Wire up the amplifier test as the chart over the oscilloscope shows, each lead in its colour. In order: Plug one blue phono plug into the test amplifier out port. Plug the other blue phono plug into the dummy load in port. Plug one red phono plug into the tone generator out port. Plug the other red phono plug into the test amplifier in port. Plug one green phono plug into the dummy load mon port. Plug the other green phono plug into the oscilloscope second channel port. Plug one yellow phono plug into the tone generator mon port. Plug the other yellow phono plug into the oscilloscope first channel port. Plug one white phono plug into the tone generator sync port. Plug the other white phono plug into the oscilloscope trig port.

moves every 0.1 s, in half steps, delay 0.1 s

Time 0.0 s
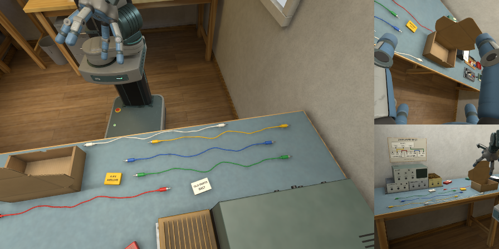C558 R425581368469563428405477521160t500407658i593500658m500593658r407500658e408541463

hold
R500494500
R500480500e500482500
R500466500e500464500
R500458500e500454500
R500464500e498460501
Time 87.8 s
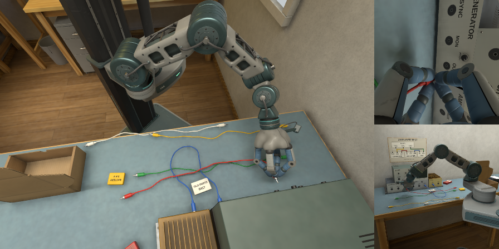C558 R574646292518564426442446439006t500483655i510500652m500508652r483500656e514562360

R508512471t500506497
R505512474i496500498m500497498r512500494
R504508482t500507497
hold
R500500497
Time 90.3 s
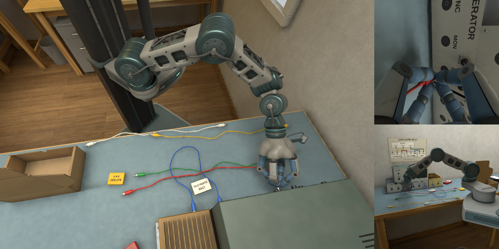C558 R576649286514564425438446443009t500482656i511500653m500510653r482500656e518566357

hold
hold
hold
hold
hold
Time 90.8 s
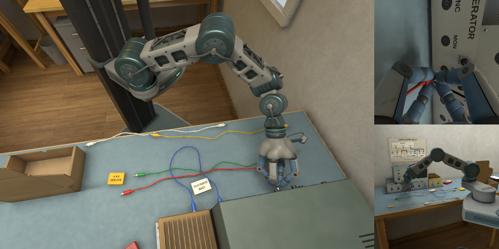C558 R576649286513564425438446443009t500482656i511500653m500510653r482500656e518566357

hold
Rt500503499i494500496m500493497r508500496
Rt500495504i507500504m500507505r494500504
Rt500496502i502500501m500503502r498500501
Rt500502499i493500497m500494497r506500497
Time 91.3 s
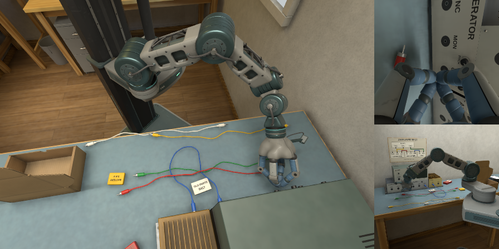C558 R576649286514564425438446443005t500487654i512500654m500511654r488500654e518566357

Rt500501500i499500500m500499500r501500500
Rt500505498i494500497m500493496r507500497
Rt500507496i489500494m500487493r511500494
Rt500496502i506500503m500506503r494500503
Rt500495503
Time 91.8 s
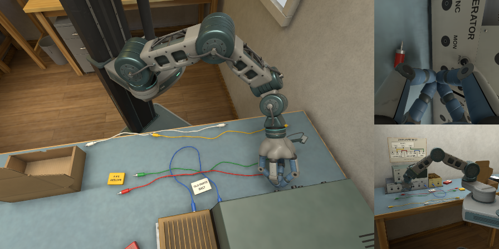C558 R576649286514564425438446443004t500488654i510500654m500511654r490500654e518566357

hold
hold
hold
hold
hold
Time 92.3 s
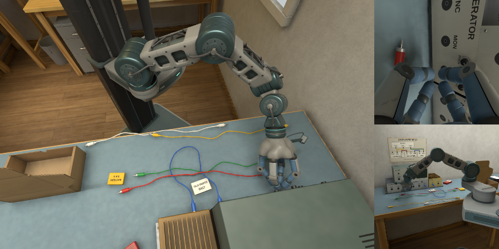C558 R576649286514564425438446443016t500483657i517500657m500517658r483500657e518566357

hold
hold
hold
hold
hold
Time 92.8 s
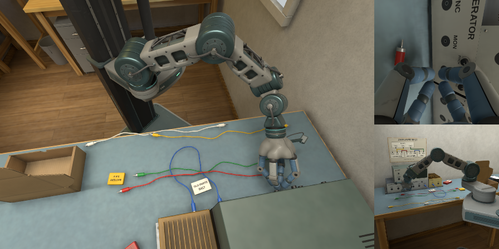C558 R576649286514564425438446443016t500483657i517500657m500518658r483500657e518566357

hold
hold
hold
hold
hold
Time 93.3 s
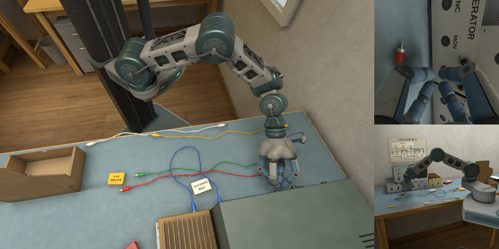C558 R576649286514564425438446443016t500483657i517500657m500518658r483500657e518566357

hold
hold
hold
hold
hold
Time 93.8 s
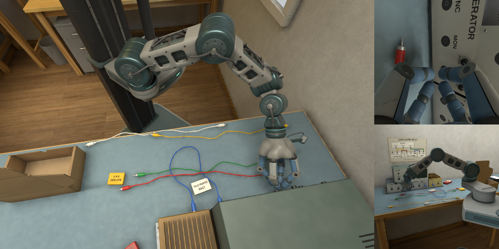C558 R576649286514564425438446443016t500483657i517500657m500518658r483500657e518566357

hold
hold
hold
hold
hold
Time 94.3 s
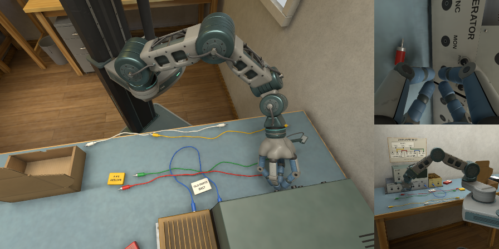C558 R576649286514564425438446443016t500483657i517500657m500518658r483500657e518566357

hold
hold
hold
hold
hold
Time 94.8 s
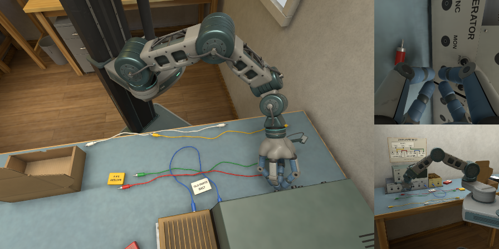C558 R576649286514564425438446443016t500483657i517500657m500518658r483500657e518566357

hold
hold
hold
hold
hold
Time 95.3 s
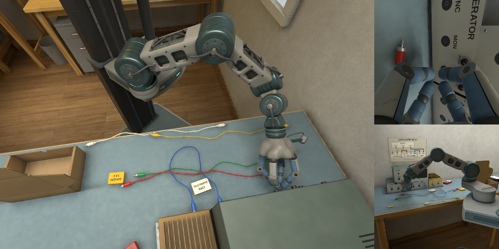C558 R576649286514564425438446443016t500483657i517500657m500518658r483500657e518566357

hold
hold
hold
hold
hold
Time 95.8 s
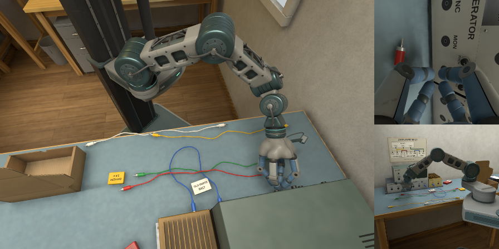C558 R576649286514564425438446443016t500483657i517500657m500518658r483500657e518566357

hold
hold
hold
hold
hold
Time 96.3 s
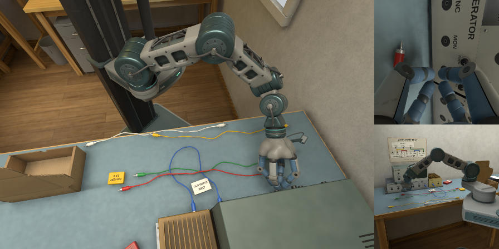C558 R576649286514564425438446443016t500483657i517500657m500518658r483500657e518566357

hold
hold
hold
hold
hold
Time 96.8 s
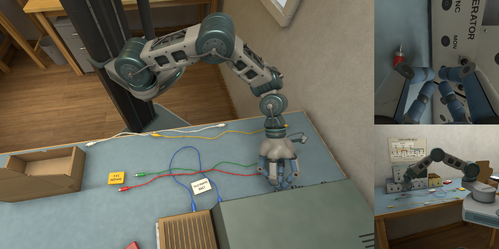C558 R576649286514564425438446443016t500483657i517500657m500518658r483500657e518566357

hold
hold
hold
hold
hold
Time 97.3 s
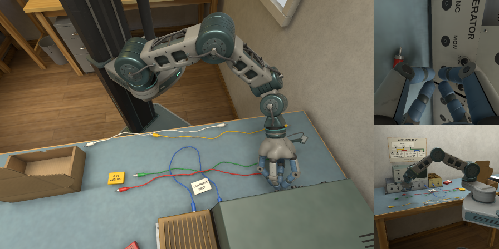C558 R576649286514564425438446443016t500483657i517500657m500518658r483500657e518566357

hold
hold
hold
hold
hold
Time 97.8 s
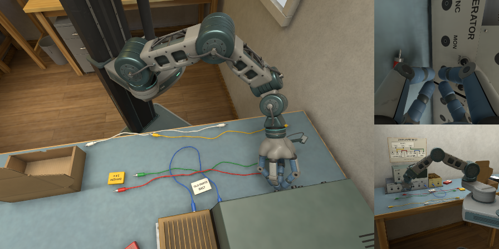C558 R576649286514564425438446443016t500483657i517500657m500518658r483500657e518566357

hold
hold
hold
hold
hold
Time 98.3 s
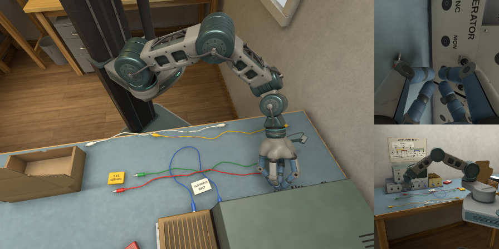C558 R576649286514564425438446443016t500483657i517500657m500518658r483500657e518566357

hold
hold
hold
hold
hold
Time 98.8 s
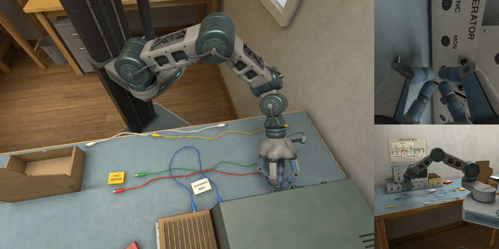C558 R576649286514564425438446443016t500483657i517500657m500518658r483500657e518566357

hold
hold
hold
hold
hold
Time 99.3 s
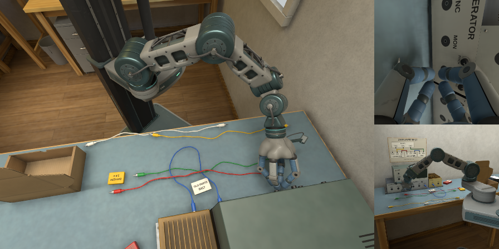C558 R576649286514564425438446443016t500483657i517500657m500518658r483500657e518566357

hold
hold
hold
hold
hold
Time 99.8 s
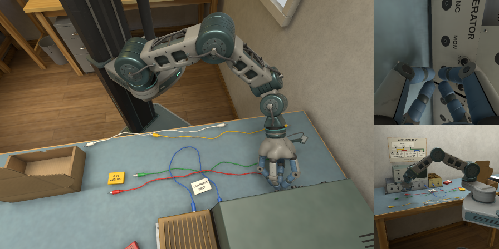C558 R576649286514564425438446443016t500483657i517500657m500518658r483500657e518566357

hold
hold
hold
hold
hold
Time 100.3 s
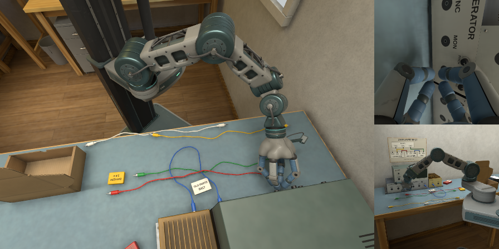C558 R576649286514564425438446443016t500483657i517500657m500518658r483500657e518566357

hold
hold
hold
hold
hold
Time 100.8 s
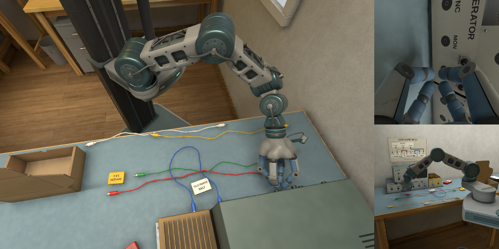C558 R576649286514564425438446443016t500483657i517500657m500518658r483500657e518566357

hold
hold
hold
hold
hold
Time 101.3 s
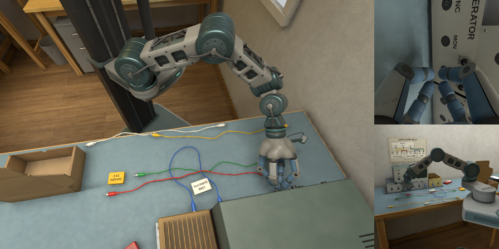C558 R576649286514564425438446443016t500483657i517500657m500518658r483500657e518566357

hold
hold
hold
hold
hold
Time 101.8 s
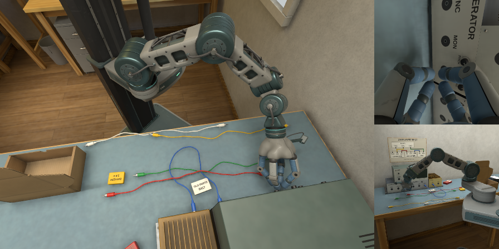C558 R576649286514564425438446443016t500483657i517500657m500518658r483500657e518566357

hold
hold
hold
hold
hold
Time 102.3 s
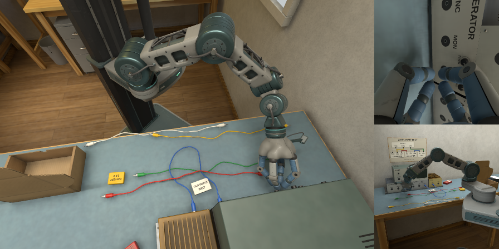C558 R576649286514564425438446443016t500483657i517500657m500518658r483500657e518566357

hold
hold
hold
hold
hold
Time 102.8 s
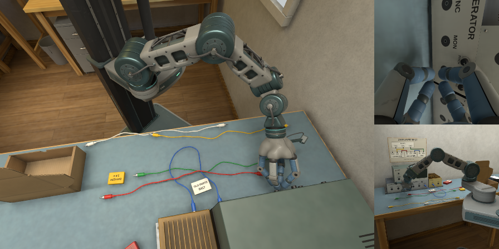C558 R576649286514564425438446443016t500483657i517500657m500518658r483500657e518566357

hold
hold
hold
hold
hold
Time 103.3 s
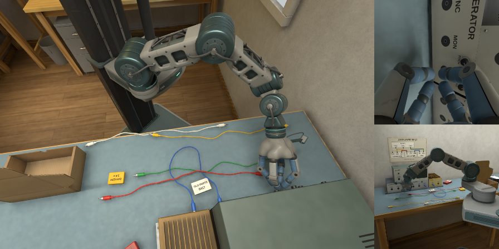C558 R576649286514564425438446443016t500483657i517500657m500518658r483500657e518566357

hold
hold
hold
hold
hold
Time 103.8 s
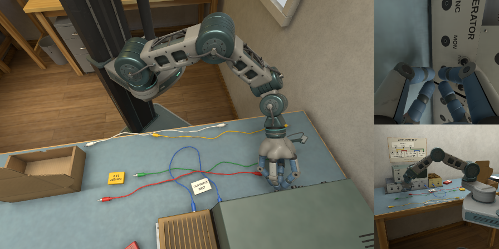C558 R576649286514564425438446443016t500483657i517500657m500518658r483500657e518566357

hold
hold
hold
hold
hold
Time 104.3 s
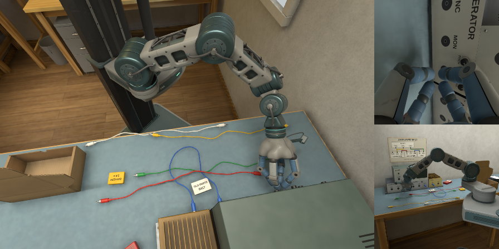C558 R576649286514564425438446443016t500483657i517500657m500518658r483500657e518566357

hold
hold
hold
hold
hold
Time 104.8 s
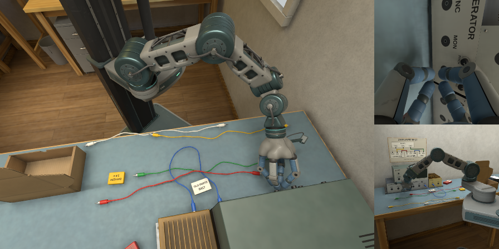C558 R576649286514564425438446443016t500483657i517500657m500518658r483500657e518566357

hold
hold
hold
hold
hold
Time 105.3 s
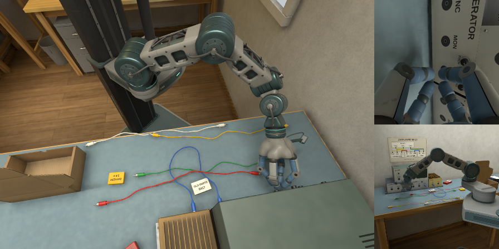C558 R576649286514564425438446443016t500483657i517500657m500518658r483500657e518566357

hold
hold
hold
hold
hold
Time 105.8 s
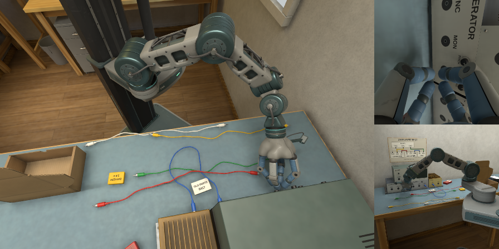C558 R576649286514564425438446443016t500483657i517500657m500518658r483500657e518566357

hold
hold
hold
hold
hold
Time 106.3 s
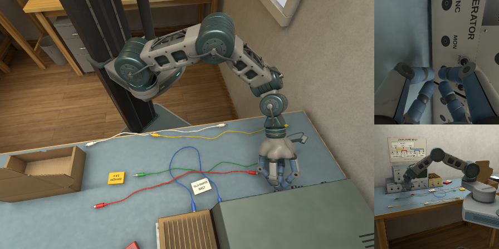C558 R576649286514564425438446443016t500483657i517500657m500518658r483500657e518566357

hold
hold
hold
hold
hold
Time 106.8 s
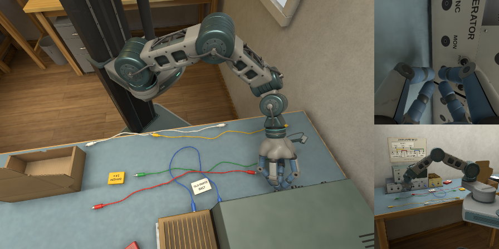C558 R576649286514564425438446443016t500483657i517500657m500518658r483500657e518566357

hold
hold
hold
hold
hold
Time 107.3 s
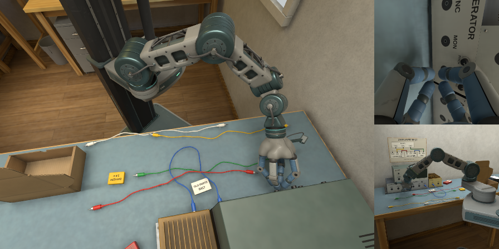C558 R576649286514564425438446443016t500483657i517500657m500518658r483500657e518566357

hold
hold
hold
hold
hold
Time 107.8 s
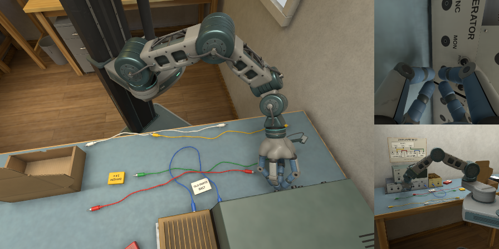C558 R576649286514564425438446443016t500483657i517500657m500518658r483500657e518566357

hold
hold
hold
hold
hold
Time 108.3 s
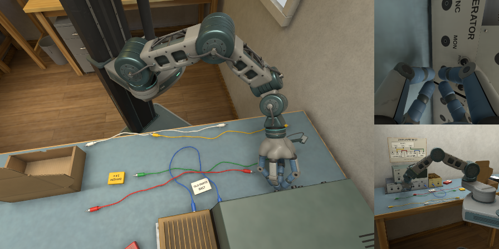C558 R576649286514564425438446443016t500483657i517500657m500518658r483500657e518566357

hold
hold
hold
hold
hold
